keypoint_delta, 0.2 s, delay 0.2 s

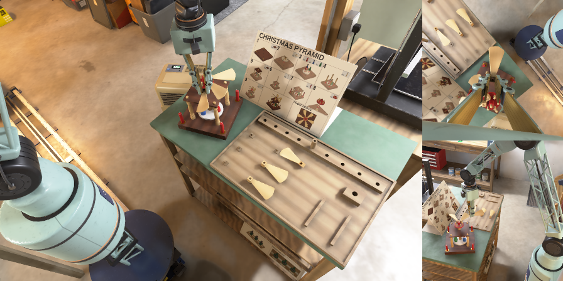R -113 629 687, -2 100 -3, -100 -2 4, 15. Base. Camera 903, -11 81 58, 99 13 0

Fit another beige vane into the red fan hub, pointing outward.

R486486556487500491506500506 B500500500
